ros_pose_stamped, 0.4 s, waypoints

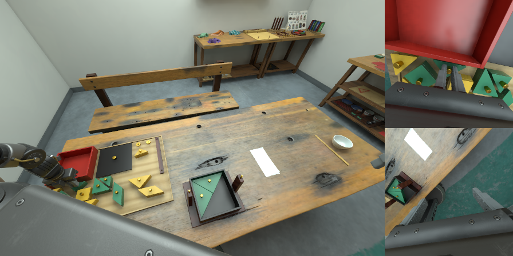R 433 -461 1209, 0 0 -100, 0 -100 0, 110. L 217 680 816, 0 0 -100, 52 -86 0, 12. Base. Head 16 48. Camera 126 22 1548, 64 18 -74, 27 -96 0
right_pose: {position: {x: 0.4327, y: -0.4611, z: 1.2093}, orientation: {x: -1.000, y: 0.000, z: 0.000, w: 0.000}}
right_gripper: {position: 0.1100}
left_pose: {position: {x: 0.2168, y: 0.6801, z: 0.8161}, orientation: {x: -0.964, y: -0.268, z: 0.000, w: 0.000}}
left_gripper: {position: 0.0124}
base: {forward: 0.0000, left: 0.0000, turn_left: 0.000}
head: {pan: 0.278, tilt: 0.837}

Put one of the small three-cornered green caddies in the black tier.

right_pose: {position: {x: 0.4328, y: -0.4610, z: 1.2093}, orientation: {x: -1.000, y: 0.000, z: 0.000, w: 0.000}}
left_pose: {position: {x: 0.2181, y: 0.6763, z: 0.8525}, orientation: {x: -0.964, y: -0.268, z: 0.000, w: 0.001}}
left_gripper: {position: 0.0000}
base: {forward: 0.0002, left: 0.0000, turn_left: -0.001}
